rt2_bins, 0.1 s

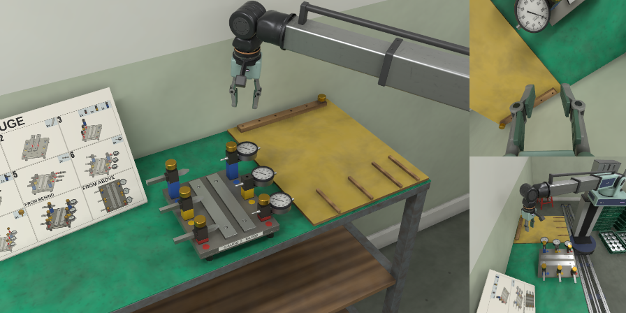R 548 -737 192, 1 -9 -100, 83 -56 6, 40. Base. Camera 1103 341 926, -35 -72 -60, -89 45 -3

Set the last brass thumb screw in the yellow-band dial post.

0 106 120 128 126 130 138 148 128 128 128
